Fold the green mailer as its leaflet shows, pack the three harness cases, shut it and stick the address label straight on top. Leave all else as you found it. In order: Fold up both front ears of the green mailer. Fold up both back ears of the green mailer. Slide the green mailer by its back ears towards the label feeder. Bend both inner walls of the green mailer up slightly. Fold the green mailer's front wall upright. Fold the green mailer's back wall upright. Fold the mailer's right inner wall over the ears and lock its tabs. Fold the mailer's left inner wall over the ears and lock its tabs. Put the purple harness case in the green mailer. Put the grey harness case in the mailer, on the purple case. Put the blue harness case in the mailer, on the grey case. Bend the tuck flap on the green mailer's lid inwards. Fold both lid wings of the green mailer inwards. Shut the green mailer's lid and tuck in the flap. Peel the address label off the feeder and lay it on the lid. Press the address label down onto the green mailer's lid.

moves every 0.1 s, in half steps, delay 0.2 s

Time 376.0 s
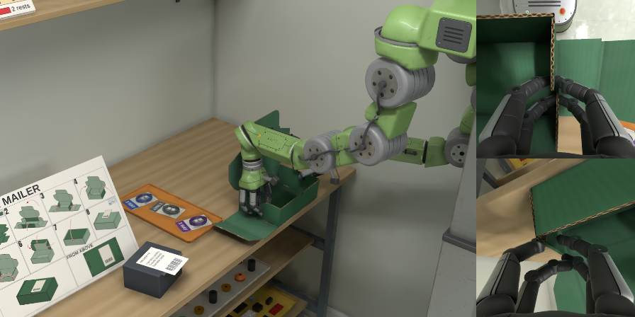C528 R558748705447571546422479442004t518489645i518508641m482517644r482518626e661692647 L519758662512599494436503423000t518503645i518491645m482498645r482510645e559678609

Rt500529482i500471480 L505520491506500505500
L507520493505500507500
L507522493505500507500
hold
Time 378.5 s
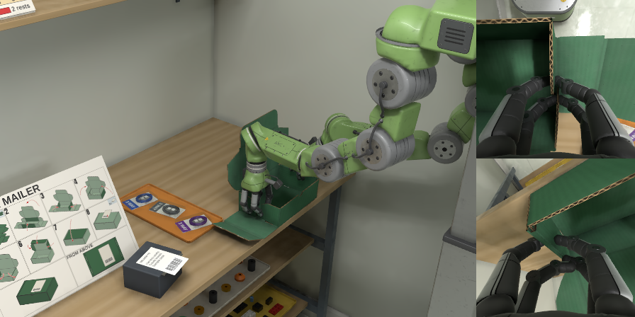C528 R557748705464585539414485451004t517485647i518505641m482518640r482521624e650691651 L519758662504600501436503423000t518503645i518491645m482498645r482510645e564681604

R507514501508500512500
R506510500508500515500
R504504498508500515500t502532479i500473481m500460476r500502503
hold
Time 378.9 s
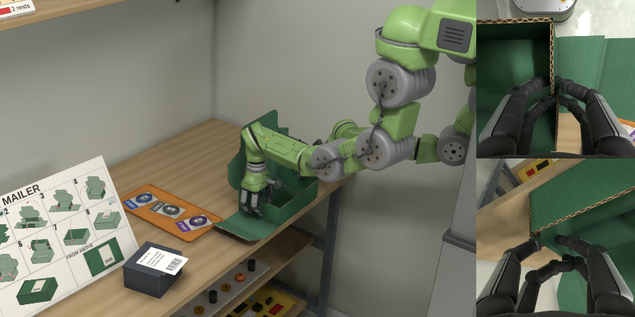C528 R558748704454577544417480448004t517487647i518507641m482518644r482520626e657692649 L519758662504600500436503423000t518503645i518491645m482498645r482510645e564682604

R499504499500502503500t501531480i500471479r500503502
hold
R499504499
hold
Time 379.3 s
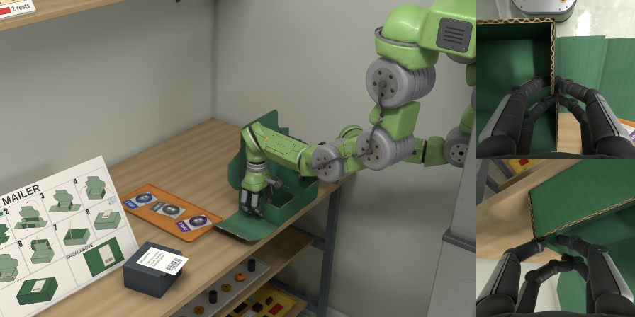C528 R558748704448572546419477446004t517488646i518508642m482517644r482519626e661692647 L519759662504600500436503423000t518503645i518491645m482498645r482510645e564682604

hold
R499502499t501516492i500484491m500478490r500502501
R499500499t500501500i500499500m500499500r500501500
Rt500499500i500501500m500501500r500499500
R499498499t500498500i500501500m500501500r500499501
R499498499t500499499i500502500m500500499r500498501
R497498500t500498499i500503500m500501499r500495503
Rt501493500i500511503m500505501r500476514
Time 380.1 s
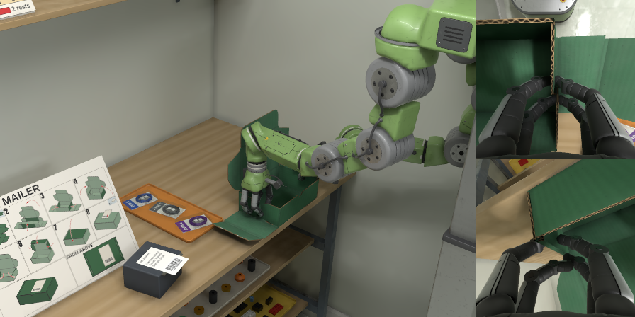C528 R558748704449572546419477447009t517485646i518510642m482520645r482518626e661692647 L519759662504600500436503423000t518503645i518491645m482498645r482510645e564682604

Rt502492500r500469517
Rt501495500i500508503m500503501r500470515
Rt501499501i500504502m500500501r500480509
R500500500m500498500r500488504
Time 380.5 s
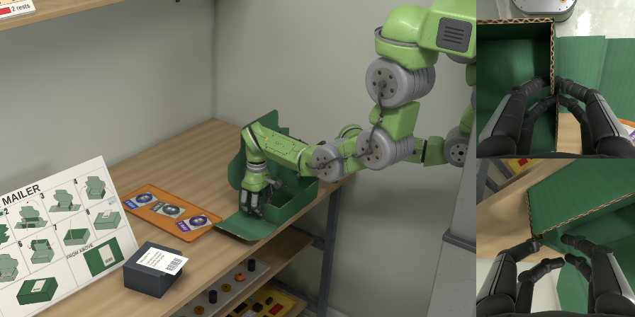C528 R558747704449572546419476447023t518479646i518518644m482524646r482501637e660692647 L519759662504600500436503423000t518503645i518491645m482498645r482510645e564682604

Rm500498501r500493502
R499502499
Ri500501500
hold
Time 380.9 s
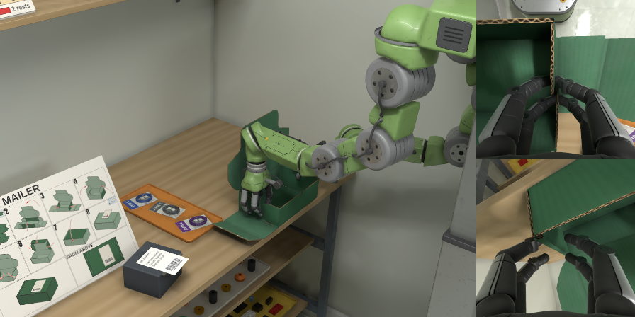C528 R558747704449572546419476447028t519478647i518522646m482523646r482480646e661692647 L519759662504600500436503423000t518503645i518491645m482498645r482510645e564682604

hold
R499482501491494492500 L505516491t500484491i500525487m500524485r500475487
R497464503482484481500r500499500 L505510491t500501500i500501500m500501500r500499500
R496458502479480478500 L507508493i500499500m500499500r500501500
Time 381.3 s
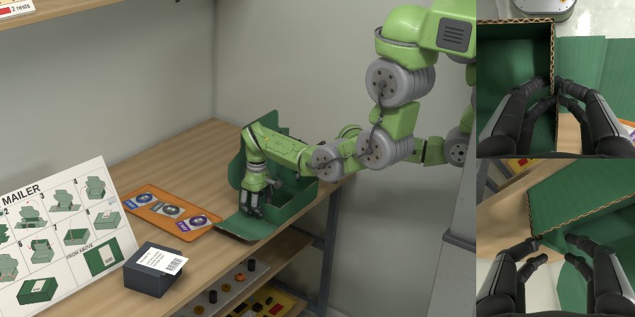C528 R558747704449573545419477447029t519478647i518523646m482523647r482478646e661692647 L519759662504600500436503423000t518503645i518491645m482498645r482510645e564682604

R494460497478480480500 L507504493t500501500i500499500r500501500
R490470493478478480500e446494527 L505500494t500501500i500499500m500499500r500501500
R484482488479478478500e439494534 L504498496t500502500i500499500m500499500r500501500
R478492483478480477500e434490537 Lt501511500i500491500m500487500r500509500
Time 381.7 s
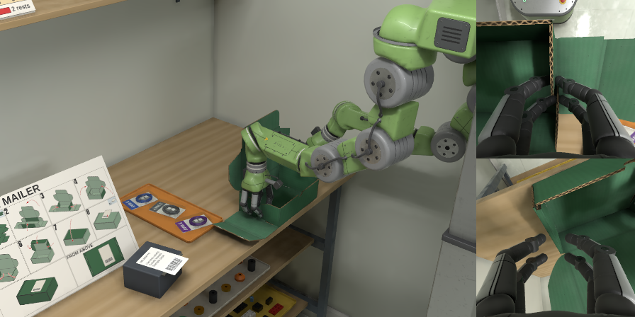C528 R557739704456586526424479439029t519478647i518523646m482523647r482478646e653690650 L519759661505600499436503423001t518505646i518488646m482495646r482512646e564682603

R474498479478480477500 Lt501518500i500485500m500479500r500516500
R472504477478480477500 Lt500520501i500482501m500478501r500519501
R471504479478480480500 Li500488501r500512501
R472506480479480481500 L501498499i500495500r500504500
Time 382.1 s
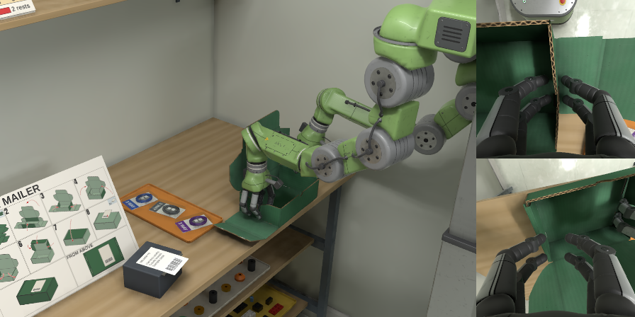C528 R552739700468595506431481431029t519478647i518523646m482523647r482478646e640688657 L520759661505600499436503423025t519519646i518478646m482482646r482522646e564682603

R475512480479480481500 Lt500502500r500499500
R478530480478484488500
R484550482479490497500
R491568486483494504500
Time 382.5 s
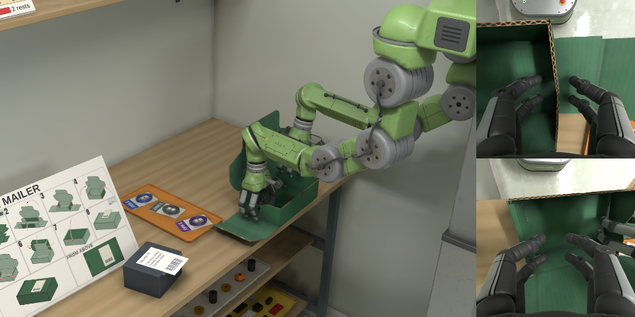C528 R546741695482598487439479424029t519478647i518523646m482523647r482478646e626683665 L520758661505600499436503423042t518528647i518471646m482471647r482530646e565682603

R495576490486498509500
R498566493492500509500
R500550497496502507500
R501526499
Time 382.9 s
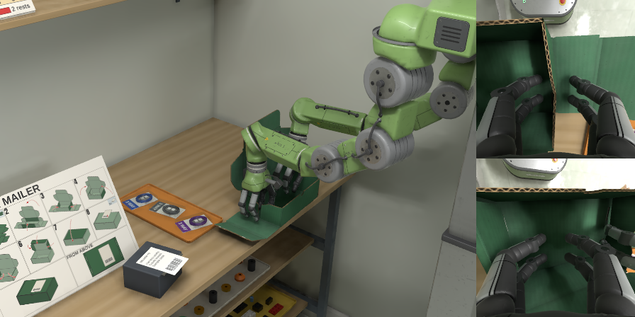C528 R544757692481595473442468425029t519478647i518523646m482523647r482478646e621684669 L520758661505600499436503423042t518529646i518471646m482471647r482529647e565682603

hold
R504510496500500500500t500496501r500498501
Rt500495501
Rt500494502 L500492500
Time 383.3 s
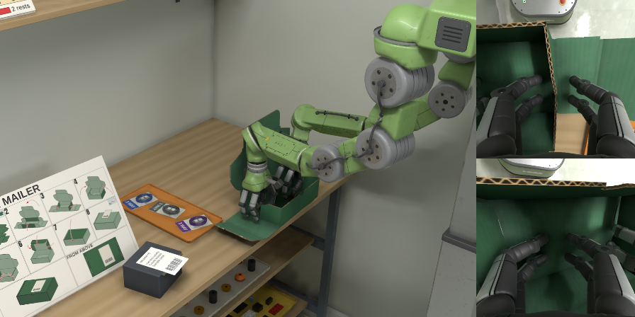C528 R543760692479594473443466426025t519481646i518523646m482523647r482479646e620685669 L520758661505600499436503423042t518529646i518471646m482471647r482529647e565682603

Rt499493502r500497502 L501454499
Rt499492502 L498416496
Rr500496502 L489414479506498497500
Rt500491502r500496502 L477434460510496492500
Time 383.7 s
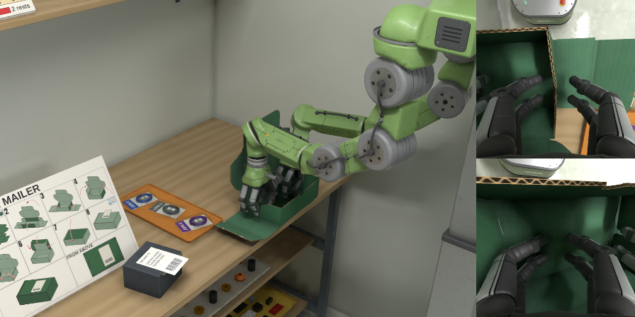C528 R543760692479594473442466426026t519481645i518523646m482523647r482479646e620685669 L520752661505600499436503423042t518529646i518471646m482471647r482529647e565681603

L462462435515494489500
Rt500491503 L452488419522492488500
Rt500490503r500496502 L449514416523494486500
L453536424519496488500
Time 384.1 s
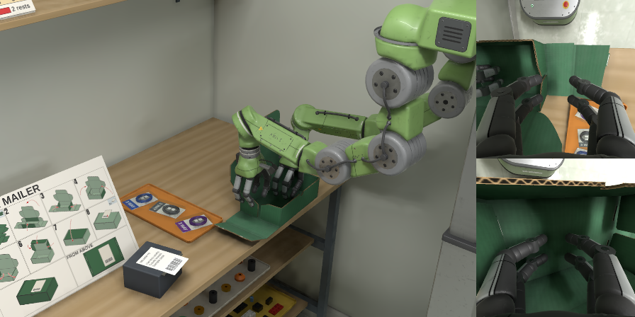C528 R543760692479594473442466426027t518480645i518523646m482523647r482479646e620685669 L514740651510599510439514422042t518529646i518471646m482471647r482529647e565678596

Rt500490503r500496502 L459556438517496491500
Rr500496502 L468564452514498491500
Rt500490503 L480546471507500495500
Rt500489503 L491522486503500500500
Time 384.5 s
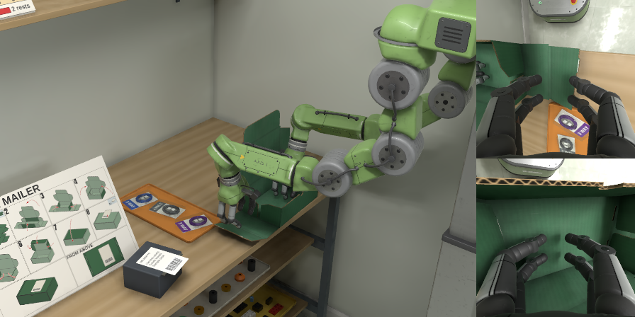C528 R543760692479594473442466426028t518479646i518523646m482523647r482478647e620685669 L504749636519595525444531424042t518529646i518471646m482471647r482529647e562681587

hold
hold
L501500501
Rt499489503
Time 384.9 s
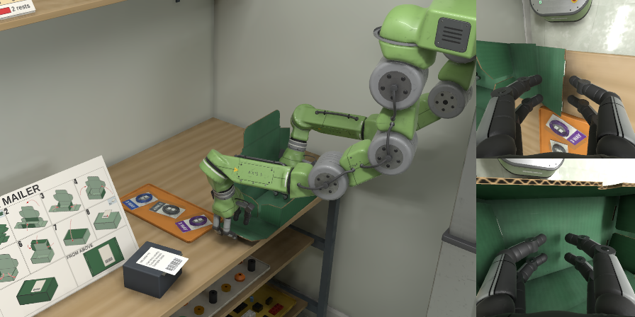C528 R543760692479594473442466426028t519479646i518523646m482523647r482478647e620685669 L502753633521594528444534425042t518529646i518471646m482471647r482529647e559683586

hold
Rt499488502r500496501
hold
L500498503
Rt500488503
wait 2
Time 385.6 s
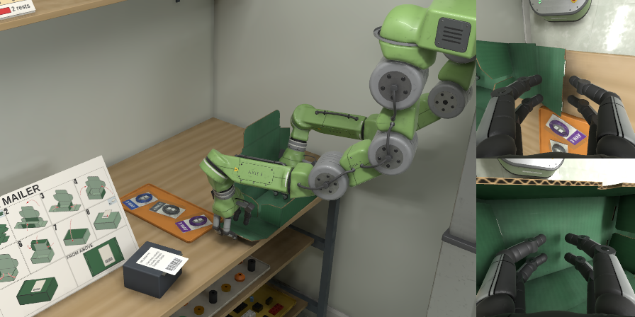C528 R543760692479594473442466426029t518478646i518523646m482523647r482477647e620685669 L502753633520594527444534424042t518529646i518471646m482471647r482529647e559683586

Rt500488503 L506522505
L512540514
L520528526
L524504533500500500500
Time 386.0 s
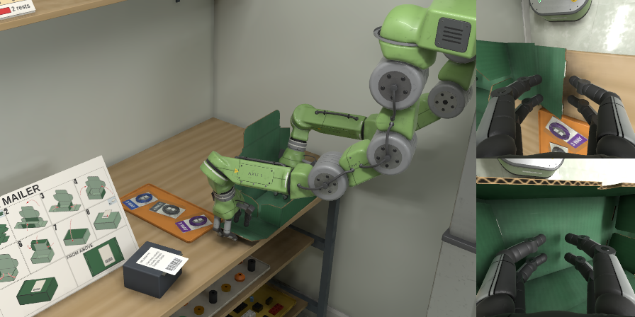C528 R543760692479594473442466426029t518478646i518523646m482523647r482477647e620685669 L503757634521594527444534424042t518529646i518471646m482471647r482529647e559683587

L521484525
Rt500489503 L514466518
L517446520
L523430532
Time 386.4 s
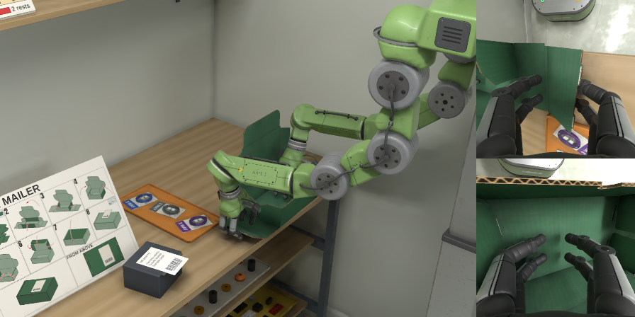C528 R543760692479594473442466426029t518478646i518523646m482523647r482477647e620685669 L506756639520594527444534424042t518529646i518471646m482471647r482529647e561684588

L532428542
L538434551
L542444557
L547454562
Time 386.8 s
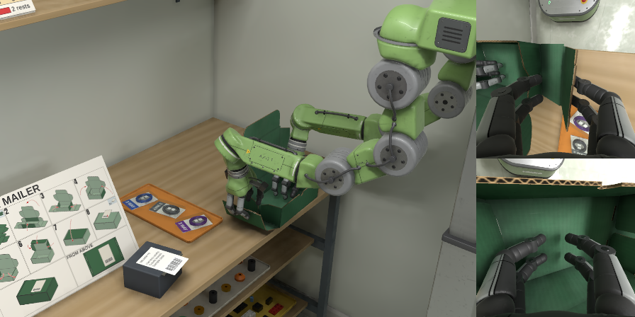C528 R543760692479594473442466426029t518478646i518523646m482523647r482477647e620685670 L512742647520594527444534424043t518529647i518471646m482471647r482530647e564681589

Rt500490503 L550468567t501499500
L553482570e507498522
Re504506498 L553496570e507506525
L545504560r500499500
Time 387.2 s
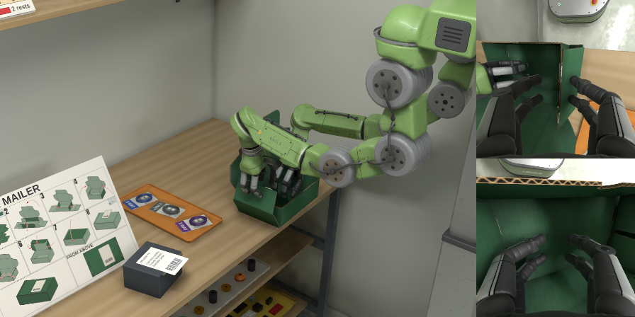C528 R543760692479594473442466426029t518478646i518523646m482523647r482477647e620685670 L522733661520594527444534424043t519529647i518471646m482471647r482530647e567678592

L508488510r500499500
L468470455t499500500r500498500
L447470427500500500500
L441482419499500501500r500499500
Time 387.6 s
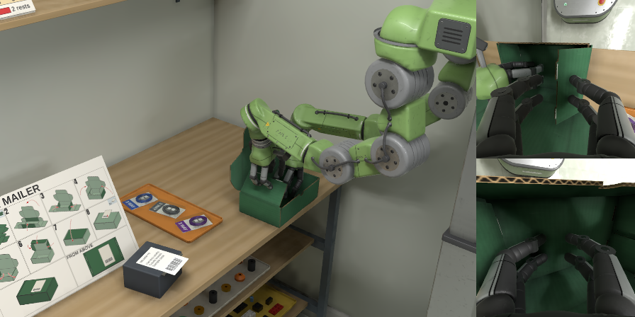C528 R543760692479594473443466426028t519479646i518523646m482523647r482478647e620685669 L527731667520594527444534424042t519529647i518471646m482471647r482529647e568678596

L440494418496500502500
L438504419494500503500r500501500
L440514421494502503500
L442520421494502503500
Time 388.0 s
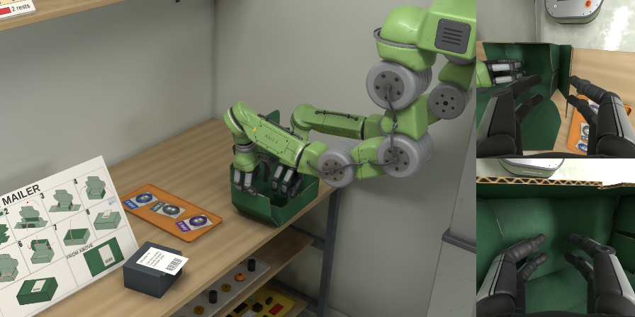C528 R543760692479594473443466426028t519478646i518523646m482523647r482477647e620685670 L514728650519595526444532424042t518529647i518471646m482471647r482528647e566677590

L449532429496500504500
Rt500490502 L458548440496500504500
L470566459
L482576475
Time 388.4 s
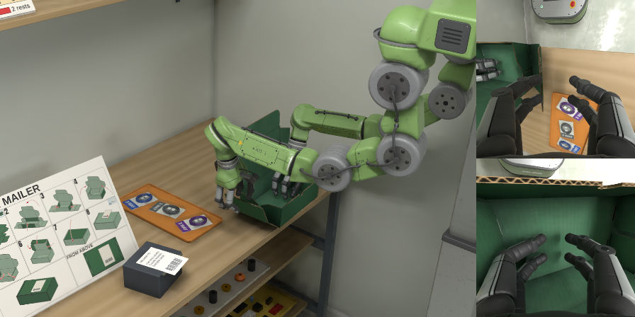C528 R543760692479594473443466426029t519478646i518523646m482523647r482477647e620685670 L502734633518596523443529423042t518529647i518471646m482471647r482529647e561677587

L494552489
L500518497497498503500
Rr500496501
hold
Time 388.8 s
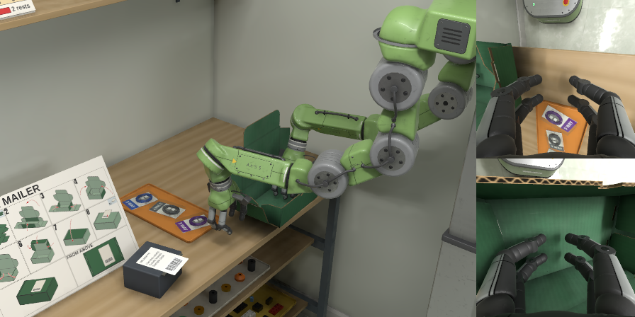C528 R543760692479594473442466426029t519478646i518523646m482523647r482477647e620685669 L498747628517596522443528423042t518529647i518471646m482471647r482529647e559681586

L505500507500500500500
L523502532506500497500
L545502557510500492500
Rt499491503 L556492570511500491500
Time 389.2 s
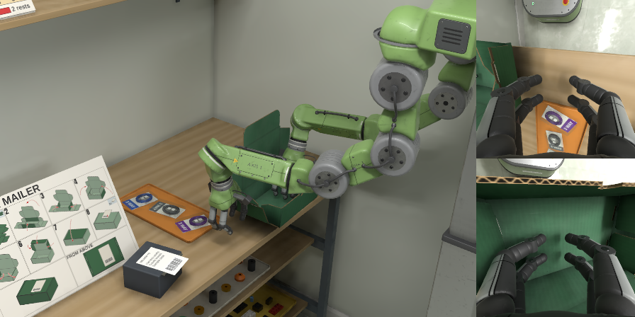C528 R543760692479594473443466426029t519478646i518523646m482523647r482477647e620685669 L499747630517596522443528423042t518529647i518471646m482471647r482529647e559682586

L556480575515500489500
L556478575516500488500
L554484574516500488500
Rt500491502 L553496570512500492500
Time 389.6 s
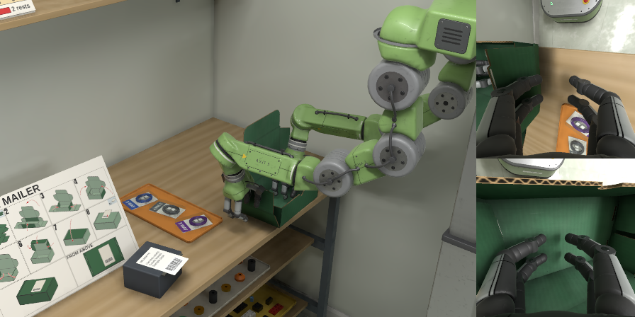C528 R543760692479594473443466426028t518478646i518523646m482523647r482477647e620685669 L511744645524592531445539426042t518529647i518471646m482471647r482529647e563682588

L548508563
L536516549492500506500
Rr500497501 L527522536479500514500m500496501
L518520522470500521500
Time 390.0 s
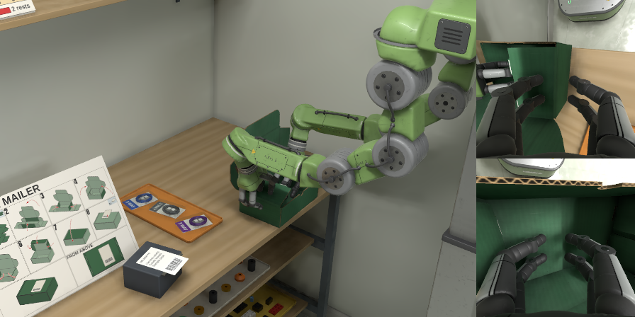C528 R543760692479594473442466426029t518478646i518523646m482523647r482477647e620685670 L522744660527589536447545428041t518529647i518472646m482474646r482529647e566682590

L510516512463500526500m500496501
L508512510463500529500
L505510507469500526500
L504506504478500515500m500501500
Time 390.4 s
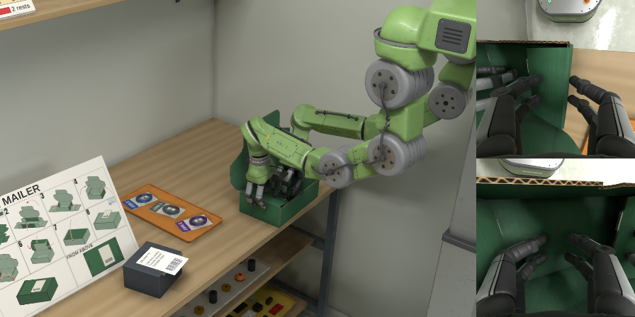C528 R543760692479594473442466426028t518478646i518523646m482523647r482477646e620685669 L524748664511598514442518421042t518529647i518471646m482470647r482529647e568681596

L501502501488500508500
Rt500491503 L500502500496500504500i500501501m500502500
hold
hold
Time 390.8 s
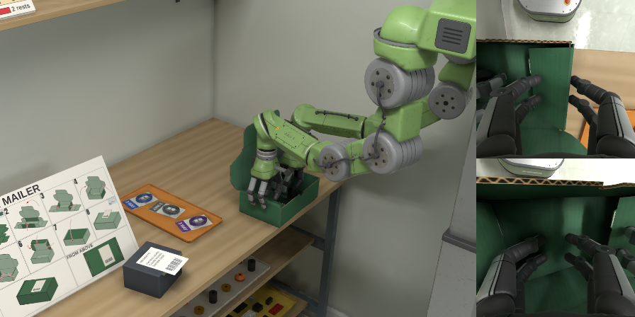C528 R543760692479594473442466426028t518479646i518523646m482523647r482478646e620685669 L525749664501600500441500419042t518529647i518471646m482469647r482529647e569680601

hold
L499514499t500495500m500505500r500495500
L497528494
L497532494t500501500m500501500r500495500
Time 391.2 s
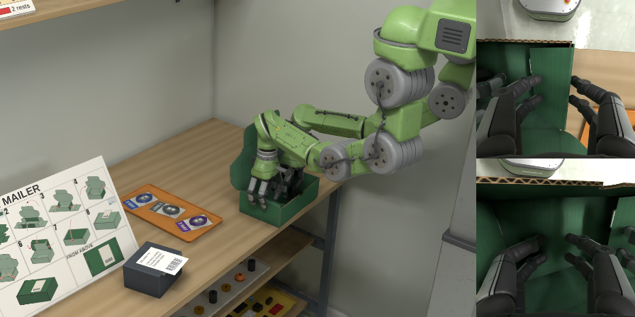C528 R543760692479594473443466426028t518479646i518523646m482523647r482478646e620685670 L525749664500600500441500419042t518529647i518471647m482471647r482529647e569680601

L497528494t500503500m500498500r500495500
Rt500490503 L497520494t500499500i500502500m500501500r500499500
L497510494t500491498i500510497m500511497r500491497
Rr500496502 L497504494
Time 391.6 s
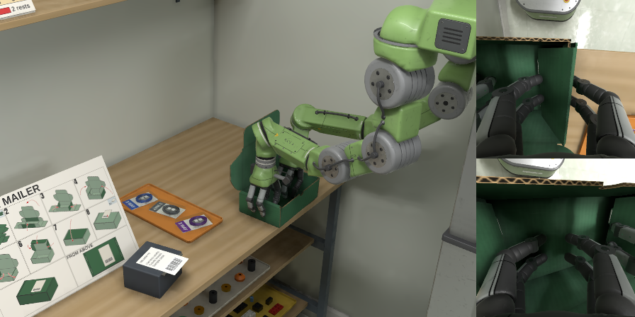C528 R543760692479594473443466426028t518479646i518523646m482523647r482478646e620685670 L524756663500600500441500420041t518528647i518471647m482472647r482524647e569682601

L497502494i500509498m500510498r500493498
L497498494t500496499i500507498m500508498r500494498
L495496493t500496499i500507498m500509498r500493498
Rt500490502 L497496494t500495499i500508498m500510498r500492498
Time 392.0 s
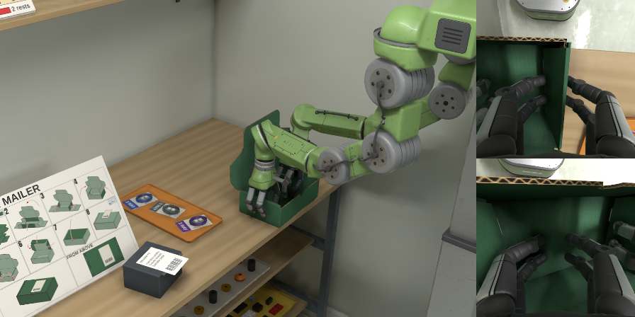C528 R543760692479594473442466426028t518479646i518523646m482523647r482478647e620685669 L523757662500600500441500419024t518519645i518479645m482479645r482518645e568682601

L498496496t500495499i500510498m500511497r500492498
Rr500496501 L497496497t500495499i500511497m500513496r500491498
L499496499t500495499i500512496m500514495r500490497
Lt500495498i500513495r500490496
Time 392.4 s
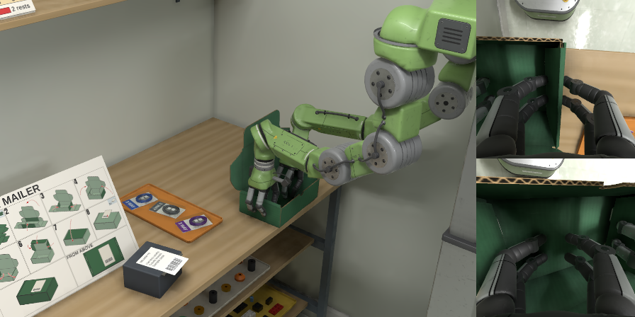C528 R543760692479594473442466426028t518479646i518523646m482523647r482478647e620685669 L523756661500600500441500419017t518515644i518482645m482481646r482514644e569682600

Rt500489502 L500494500t500494498i500514495m500515494r500488495
Lt500494497i500514494m500516493r500487494
Lt500493497i500515494m500517493r500486494
Rt500489503 Lt500492496i500516493m500518492r500485493
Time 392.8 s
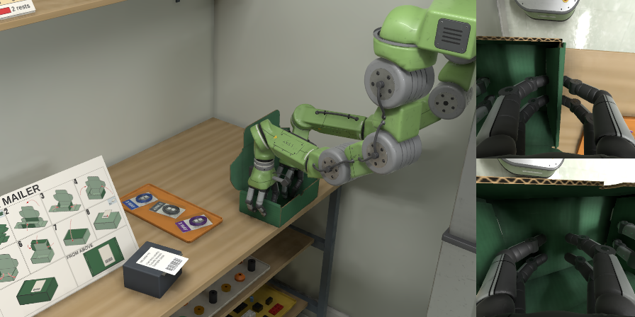C528 R543760692479594473442466426028t518479646i518523646m482523647r482478646e620685669 L523756661500600500441500419015t518514644i518483645m482483645r482514644e569682600

Li500517493m500519492r500484493
Rr500495502 Lt500491496i500518492m500520491r500483492
L500494500t500490496i500519492m500521491r500482492
L500492500i500520491m500521490r500481491
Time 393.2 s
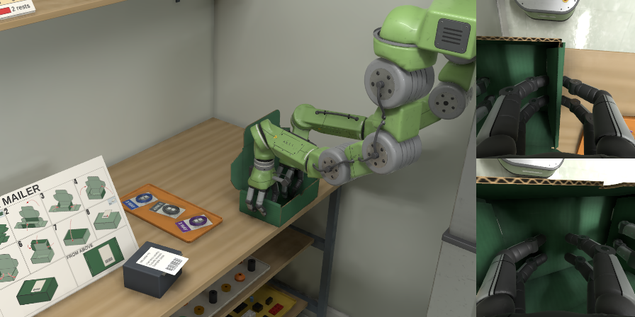C528 R543760692479594473442466426028t518478646i518523646m482523647r482478646e620685669 L523756661500600500441500419013t518513644i518484645m482484645r482513644e569682600

L500492500t500489495i500521490m500522489r500480490
L500492500i500522489m500523488r500479489
L501492501t500488495i500523489m500525488r500478489
L501492501t500487494i500524488m500526487r500477488
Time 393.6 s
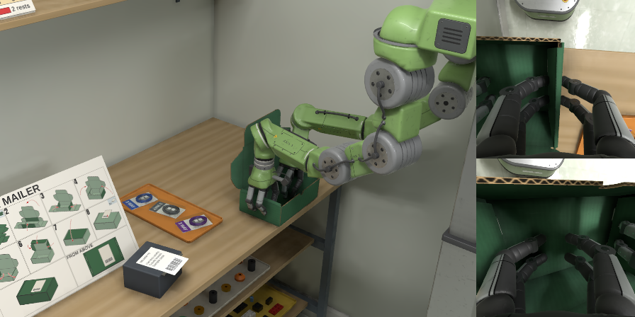C528 R543759692479594473442466426028t518478646i518523646m482523647r482478646e620685669 L523755661500600500441500419012t518512643i518484645m482484645r482512644e569682600

L500492500500500500500i500525487
L500494500t500486493i500526486m500527486r500475487
Lt500485493i500527485m500528485r500475486
Lt500485492i500528484m500529483r500474485
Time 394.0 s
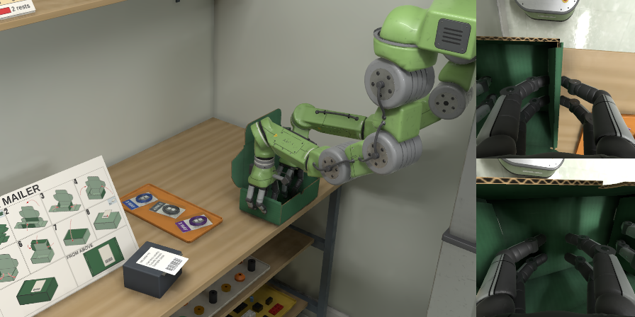C528 R543759692479594473442466426028t518479646i518523646m482523647r482478646e620685669 L523754661500600500441500419011t518512643i518485645m482485645r482512643e569682600

Lt500484492i500529484m500530483r500473485
Li500530483m500531482r500472484
L501494501t500483492i500530482r500472484
L501492501t500483491i500531481m500532481r500471483
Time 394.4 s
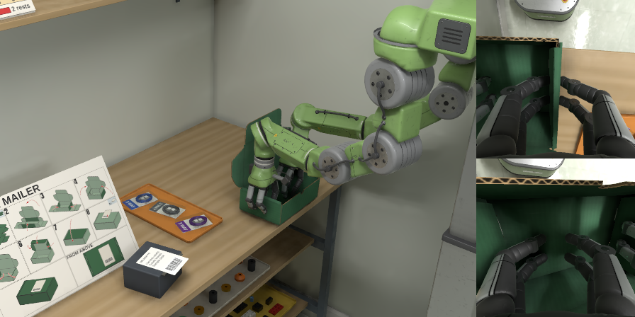C528 R543759692479594473442466426028t518479646i518523646m482523647r482478646e620685669 L523754661500600500441500419009t518511643i518486644m482486645r482511643e569682600

L501490501t500482490i500532480m500533479r500470482
L501490501
Rt499489504r500494502 L501492501t500481490i500534478m500535478r500469481
Lt500481490i500535477m500536477r500469480
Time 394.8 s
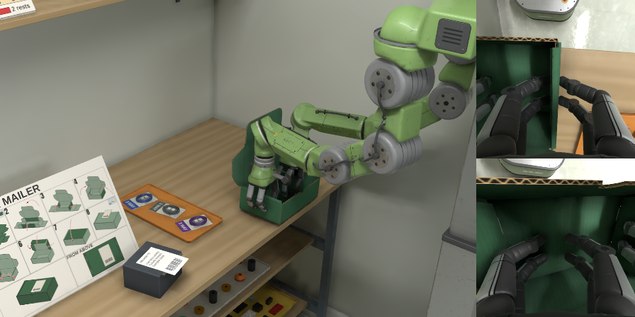C528 R543759692479594473442466426028t519479646i518523646m482523647r482478646e620685669 L523753661500600500441500419008t518510642i518486644m482486645r482510643e569681600

L501494501t500481489i500535476m500536475r500468479
Lt500480488i500536475m500537474r500467478
Rt499488503r500493502
Li500536474m500537474
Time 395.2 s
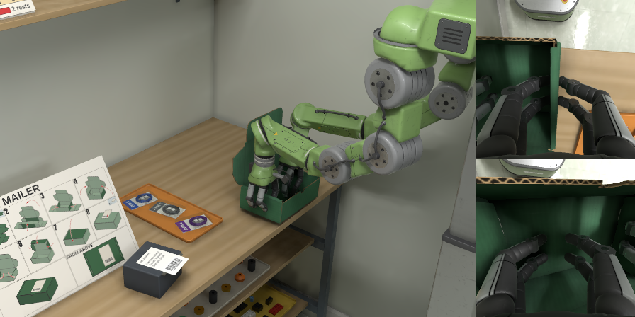C528 R543759692480594473442466425027t518479646i518523646m482523647r482478646e620685670 L523753661500600500441500419006t518509642i518487644m482487645r482509642e569681600

L501500501
Rt499487503r500492502 L500510500
L500518500
L500520500
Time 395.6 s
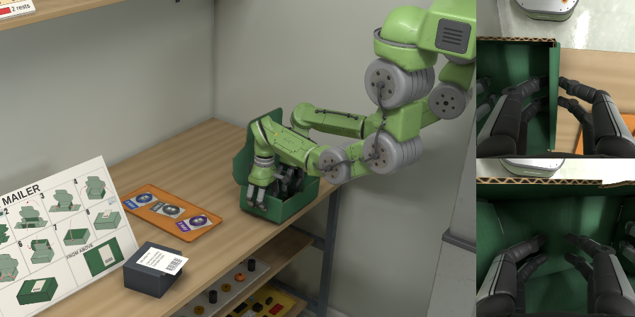C528 R543759692479594473442466426028t518479646i518523646m482523647r482478646e620685670 L523754661500600500441500419005t518509641i518488644m482488644r482509641e569681600

L500516500
L503508500t500482490r500469480
Rt500490503r500495502
hold
